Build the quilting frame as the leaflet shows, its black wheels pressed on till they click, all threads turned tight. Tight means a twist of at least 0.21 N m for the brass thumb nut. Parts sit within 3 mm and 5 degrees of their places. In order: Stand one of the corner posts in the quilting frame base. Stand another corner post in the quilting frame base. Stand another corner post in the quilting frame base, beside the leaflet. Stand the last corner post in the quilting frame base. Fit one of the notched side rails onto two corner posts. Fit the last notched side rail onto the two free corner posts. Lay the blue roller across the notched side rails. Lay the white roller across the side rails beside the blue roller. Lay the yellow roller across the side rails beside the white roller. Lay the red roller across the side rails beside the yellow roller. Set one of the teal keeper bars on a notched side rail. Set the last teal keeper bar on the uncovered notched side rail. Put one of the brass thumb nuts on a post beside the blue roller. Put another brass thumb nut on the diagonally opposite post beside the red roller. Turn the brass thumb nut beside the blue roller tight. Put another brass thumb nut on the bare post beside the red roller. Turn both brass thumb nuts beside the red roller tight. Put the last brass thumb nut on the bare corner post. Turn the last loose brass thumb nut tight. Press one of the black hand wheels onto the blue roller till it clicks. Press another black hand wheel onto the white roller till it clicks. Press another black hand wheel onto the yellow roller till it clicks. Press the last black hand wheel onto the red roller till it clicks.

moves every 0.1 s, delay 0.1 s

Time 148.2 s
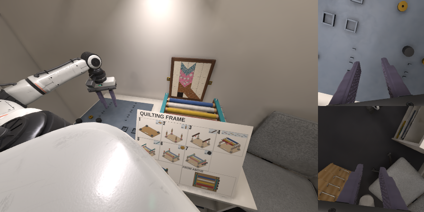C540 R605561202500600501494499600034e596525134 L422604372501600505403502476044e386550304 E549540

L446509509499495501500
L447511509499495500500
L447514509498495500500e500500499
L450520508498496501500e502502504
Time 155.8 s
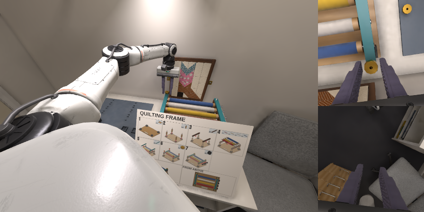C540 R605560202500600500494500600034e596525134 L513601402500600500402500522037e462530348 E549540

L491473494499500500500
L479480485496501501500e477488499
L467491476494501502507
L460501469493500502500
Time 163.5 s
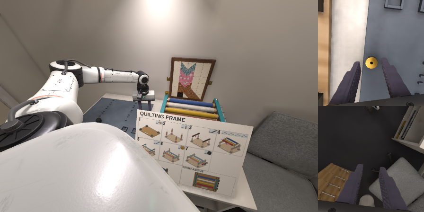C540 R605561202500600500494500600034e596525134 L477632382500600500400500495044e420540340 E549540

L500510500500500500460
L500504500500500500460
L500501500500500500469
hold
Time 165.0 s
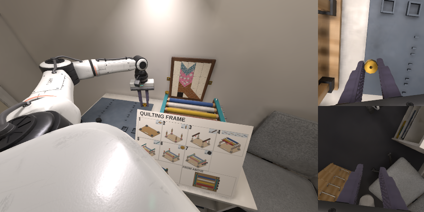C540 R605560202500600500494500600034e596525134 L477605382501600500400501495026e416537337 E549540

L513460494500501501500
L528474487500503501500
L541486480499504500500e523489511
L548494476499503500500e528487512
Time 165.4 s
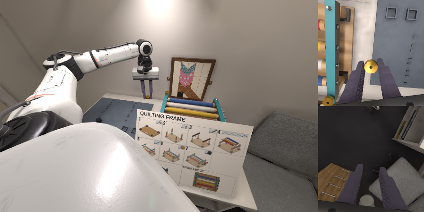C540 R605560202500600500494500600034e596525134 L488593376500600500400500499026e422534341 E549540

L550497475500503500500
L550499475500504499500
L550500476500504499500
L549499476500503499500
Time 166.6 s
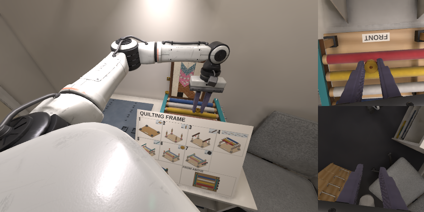C540 R605561202500600500494500600034e596525134 L553591344500600500401500515026e478525344 E549540

L549501475500504499500e548499481
L549504476500503499500
L546507478500503499500
L535512484501503499500
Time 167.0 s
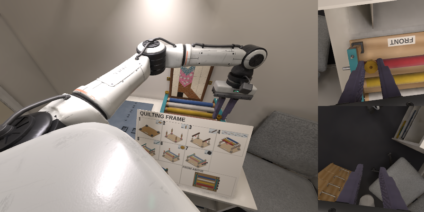C540 R605560202500600500494500600034e596525134 L574593334499600499402500520026e499526334 E549540

L522514490501502499500
L510509496
hold
L500500501
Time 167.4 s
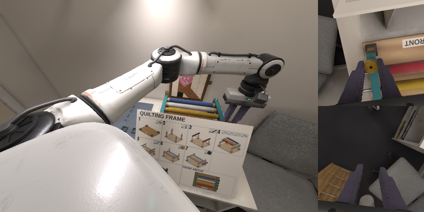C540 R605560202500600500494500600034e596525134 L580597331500600500402500522026e504529330 E549540

hold
L500501500
L499504500
L499508500
L499509500
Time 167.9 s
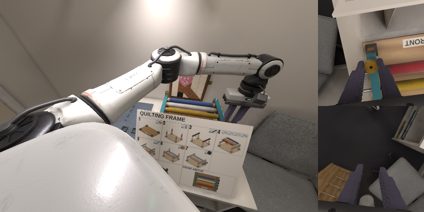C540 R605560202500600500494500600034e596525134 L579598331500600500402500522026e504530331 E549540

L500509500
hold
hold
L500501500500500500511
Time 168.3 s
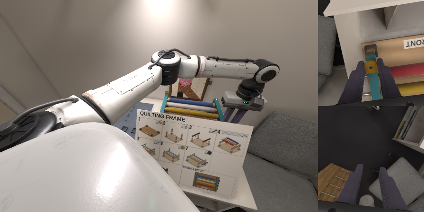C540 R605560202500600501494500600034e596525134 L579601331500600500402500521026e504531331 E549540

hold
hold
hold
hold
hold
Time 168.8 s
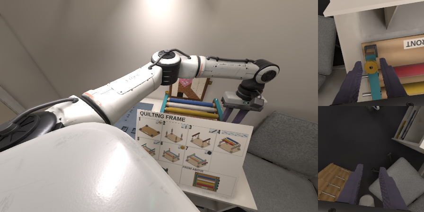C540 R605560202500600500494500600034e596525134 L579601331500600500402500521037e504531331 E549540

L500498500
L499487501
L497475504500499500500
L487474515500498500500e487485507
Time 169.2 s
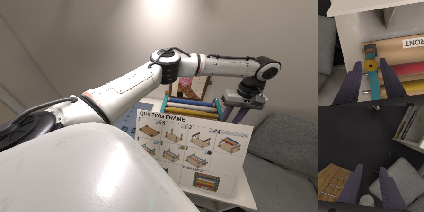C540 R605560202500600500494500600034e596525134 L579596332500600500402500521037e503528331 E549540

L475481527500496500507e476487515
L467487535500495500500e470492519
L464492538500495500500e467497519
L463495539500495501500e467498516
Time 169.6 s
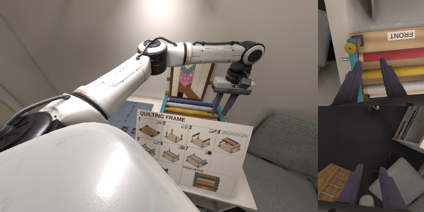C540 R605560202500600501494500600034e596525134 L566589345501600500401501515037e491525338 E549540

L463496540500494501500
L463497541500494500500
L462499541500494500500
L462499540500495501500
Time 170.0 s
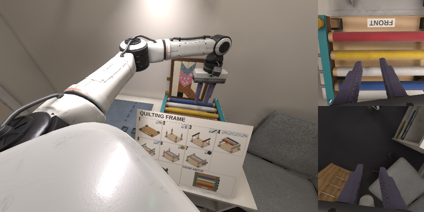C540 R605560202500600501494499600034e596525134 L550588363501600500400501506044e477525344 E549540

L463498540500495501500e477500506
L464497540500494500500e477498504
L463498540500494500500e479499503
L463499540500495500500
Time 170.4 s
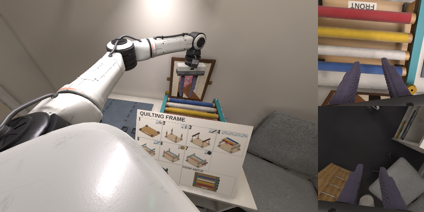C540 R605561202500600501494499600034e596525134 L533587381500600500400500497044e467525346 E549540

L463499541501495501500
L463503540501494501500
L466506537500494500500
L474511528500496500500
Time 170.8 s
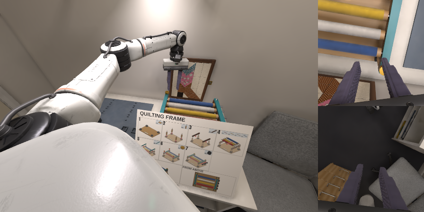C540 R605561202500600501494499600034e596525134 L518588398500600499401500489044e463528347 E549540

L484514518501498500500
L493510508
hold
hold
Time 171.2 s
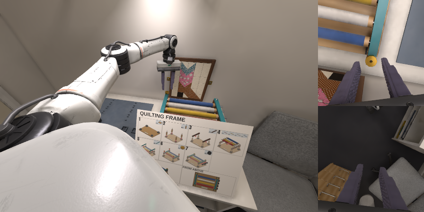C540 R605561202500600500494500600034e596525134 L513592403500600500401500487044e462530348 E549540

hold
L500510501500500500493
L500519501
L500521500
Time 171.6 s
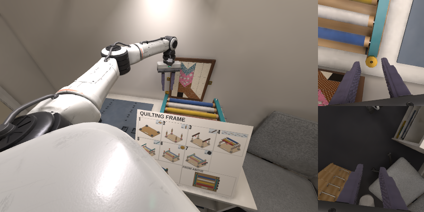C540 R605561202500600500494500600034e596525134 L513596403500600500401500487044e462532348 E549540

L500517500
L500510500e500501500
L500503500
hold
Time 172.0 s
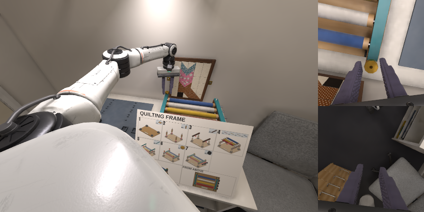C540 R605560202500600500494500600034e596525134 L513601403500600500401500487037e462533348 E549540

L500500500500499500463
L500500500
hold
hold
L500500500500504500500
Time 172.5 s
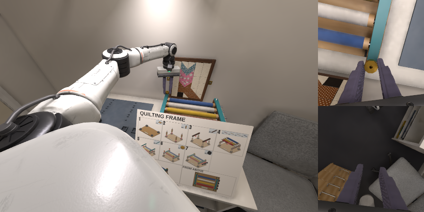C540 R605560202500600500494500600034e596525134 L513601403500600500401500486027e462533348 E549540

L500500500500522500500
L500501500500540500500
L500501500500548500500
L500501500500550500500e501498500
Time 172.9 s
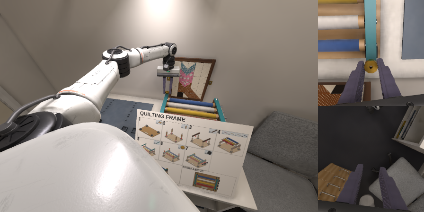C540 R605560202500600500494500600034e596525134 L513601403500600500404500527027e462534348 E549540

L500501500500551500500
L500502500500551500500
L500502500500551500500
L500502500500551500500
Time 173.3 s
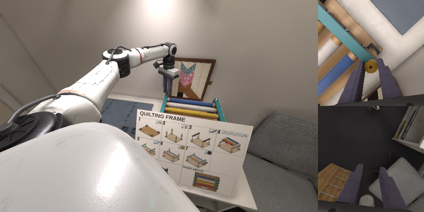C540 R605560202500600501494499600034e596525134 L513601403500600500448501586027e462534348 E549540

L500502500501551500500
L500502500501551500500e499498501
L500502501500551500500
L501502501500550500500
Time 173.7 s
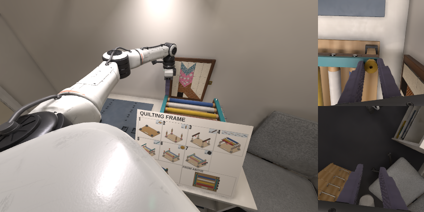C540 R605561202500600501494499600034e596525134 L513601403500600500522500598027e462534348 E549540

L501502500500550500500
L500502500500551499500
L500502500500551499500e497499500
L501502500500548499510
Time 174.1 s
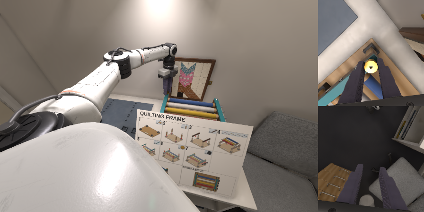C540 R605561202500600501494499600034e596525134 L513601403500600500583500556027e462534348 E549540

L501502500500530500500
hold
L501501500500501499500
L500501500500500499500
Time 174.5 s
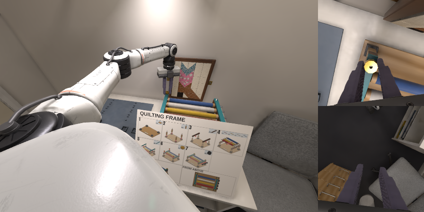C540 R605561202500600500494500600034e596525134 L513601403499600500597501523037e462534348 E549540

L500500501
hold
hold
hold
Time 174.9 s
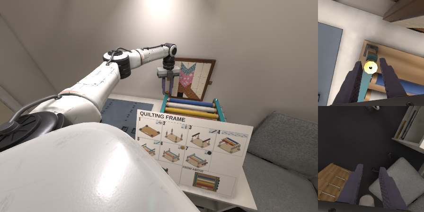C540 R605561202500600500494500600034e596525134 L513601403500600500597500523037e462534348 E549540

L500500500500478500500
L500500500500456500500
L499500500500448500500
L500500500500447500500e500497500
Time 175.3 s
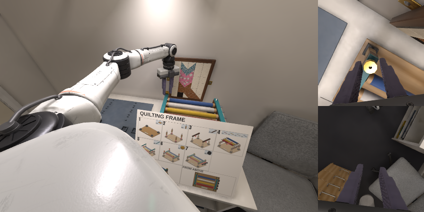C540 R605561202500600500494500600034e596525134 L513601403500600500580500560037e461535348 E549540

L500500500500447500500
L500499500500447500500
L499500500500447500500
L500500500499447500500e503497500
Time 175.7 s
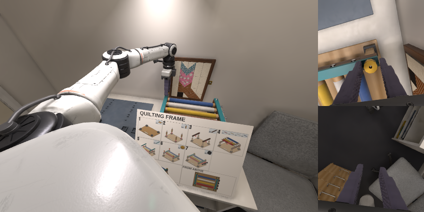C540 R605560202500600500494500600034e596525134 L513601403500600500513500599037e461534348 E549540

L501500499499447500500
L501499500500447500500
L499500500500447500500
L499500500500447500500
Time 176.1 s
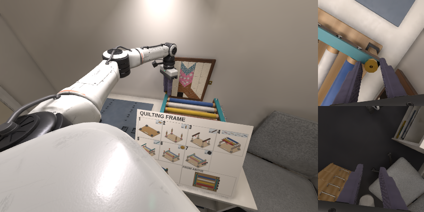C540 R605560202500600500494500600034e596525134 L513601403500600500438500578037e461533348 E549540

L500500500500447500500e502497501
L500500500499447500500
L500499500500447500500
L500500499500447500500
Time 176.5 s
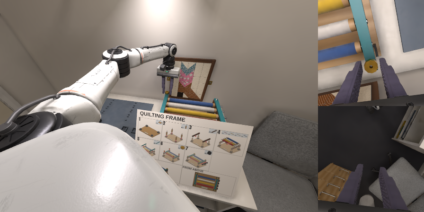C540 R605561202500600501494500600034e596525134 L513601403500600500401500511037e462533348 E549540

L500500500500447500500e501497500
L500500500499447500500
L501500500500447500500
L500501500500447500500
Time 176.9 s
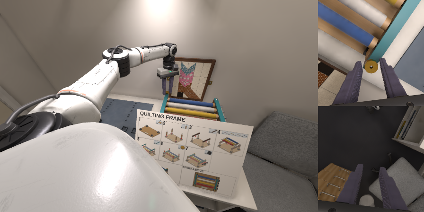C540 R605561202500600500494500600034e596525134 L513601403500600500423500436037e462533348 E549540

L500500500500447500500
L499499500500447500500e500496500
L500500500500447500500
L500500500500450500500
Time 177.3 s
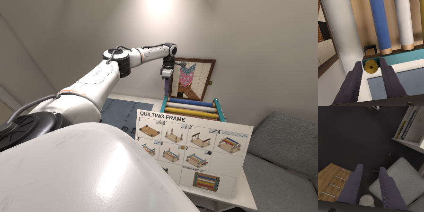C540 R605561202500600500494500600034e596525134 L513601403500600500492500400037e462532348 E549540

L500500500500469500500
L500500500500489500500
hold
L500500500500500500463
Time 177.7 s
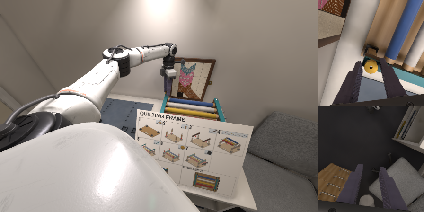C540 R605561202500600500494500600034e596525134 L513601403500600500530500404037e462532348 E549540

hold
hold
hold
hold
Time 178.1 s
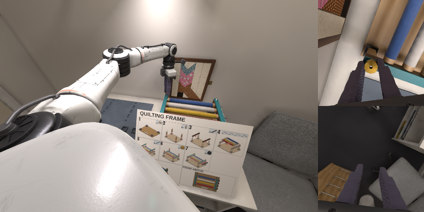C540 R605561202500600500494500600034e596525134 L513601403500600500529500404026e462532348 E549540

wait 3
L500500500500523500500
L500500500500545500500
L500500500500552499500e500499501
L500501500500553499500
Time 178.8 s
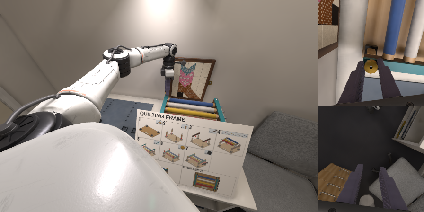C540 R605561202500600500494500600034e596525134 L513601403500600500487500401026e462533348 E549540

L500501500500553500500
L500501500500553500500
L500501500500553500500e498500499
L500501500500553500500
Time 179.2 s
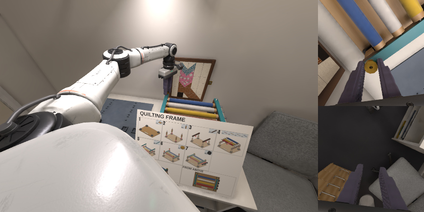C540 R605561202500600500494500600034e596525134 L513601403500600500420500440026e462533348 E549540

L501501500500553500500
L501501500500554500500
L501501500500554499500e499498500
L500501500500553499500
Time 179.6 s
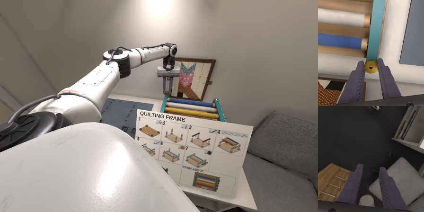C540 R605561202500600500494500600034e596525134 L513601403500600500401500515026e462533348 E549540

L501501500500553500500
L501501500500553500500
L501501500500553499500
L500501500500553499500e499500501
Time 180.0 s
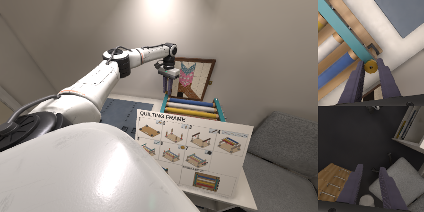C540 R605560202500600500494500600034e596525134 L513601403500600500442500581026e461534348 E549540

L500501500500554500500
L501501500500554500500
L501501500500553500500
L501501500500553500500e501499500
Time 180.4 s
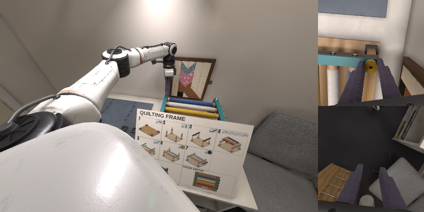C540 R605560202500600500495500600034e596525134 L513600403500600500518500598026e462534348 E549540

L500501500500553500500
L500501500500553500500
L500501500500553500500
L500501500500550500511e499500500
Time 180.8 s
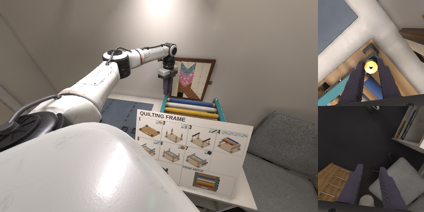C540 R605560202500600501494500600034e596525134 L513601403500600500583500556026e462535348 E549540

L500501500500531500500
L500501500500511500500
hold
hold
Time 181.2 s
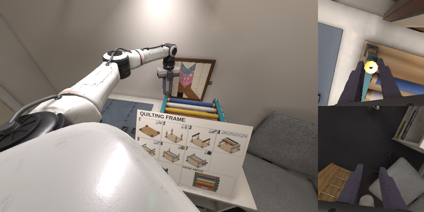C540 R605561202500600500494500600034e596525134 L513602403500600500598500521037e462535348 E549540

hold
hold
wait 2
L500500501500478500500
L500500500500456500500
